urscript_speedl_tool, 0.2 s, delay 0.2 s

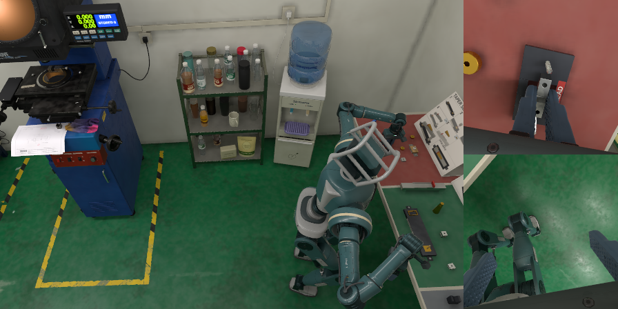R 628 1442 576, 0 100 1, -45 1 -90, 110. L 897 1625 1396, -1 100 -1, -100 -1 -3, 11. Base. Camera 1654, -3 77 64, 100 3 0

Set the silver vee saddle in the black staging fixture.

speedl(in_tool([0.000, 0.000, 0.000, 0.00, 0.00, 0.00]), a=5) # right
rq_move(0) # right
speedl(in_tool([0.000, -0.001, 0.006, 0.01, -0.01, 0.00]), a=5) # left
rq_move(198) # left
set_base([0.000, 0.000, 0.00])
